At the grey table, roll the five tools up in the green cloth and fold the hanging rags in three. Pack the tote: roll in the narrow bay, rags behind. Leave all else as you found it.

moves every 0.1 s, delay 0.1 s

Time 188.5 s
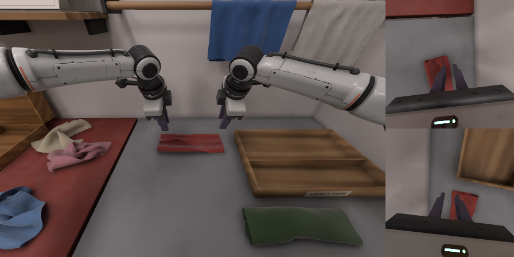C537 R526581373497589545501545411035e586529298 L472583370504593536499464593022e413515296

R517492501511500501500 L507513485492501500500
R516492501510500500500e522499488 L508513486493501499493
R515492501510500500500e520498488 L507515487494500499500
R515490501510500500500 L507516488495500500500
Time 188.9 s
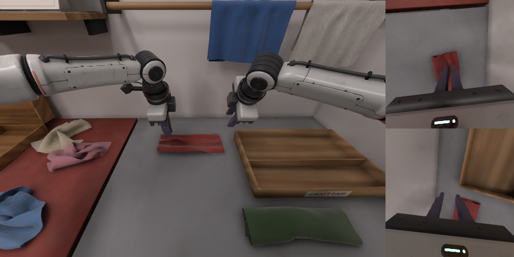C537 R533577374496581559500559419038e597529293 L475589364505597526500474597009e415518298

R515491501510500500500 L506516491497500500500
R515491502510500500503 L504514494498500500500
R514491502511500500500 L502512496
R513491502511500500500 L502508498499500500503
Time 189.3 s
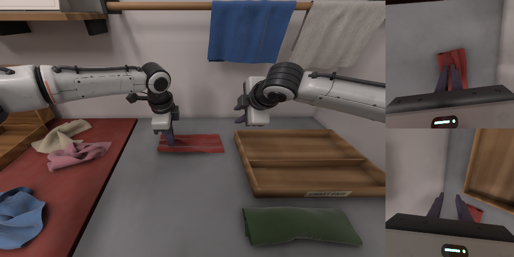C537 R540572374496569572500573431038e607530286 L478596360505598521500479598009e416521299

R513491501510500500500 L501505501499500500503
R513491502510501500500 L500502504499500500503
R512490502510501500500 L500501506498500500503
R512490502510500500500 L500500508498500500496
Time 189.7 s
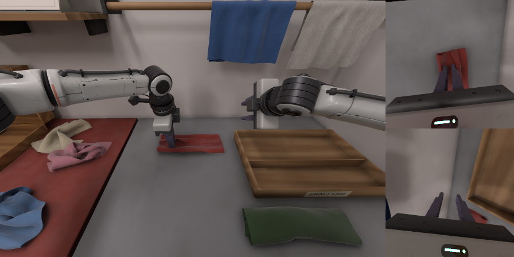C537 R546568375496557582500582443041e613533281 L478597361505598519500481598012e418523300

R512490503511500500500 L501500508
R512490503511500500500 L500500508499500500500
R511490502510500500500 L500500509499500500504
R511490503510500500500 L500500509
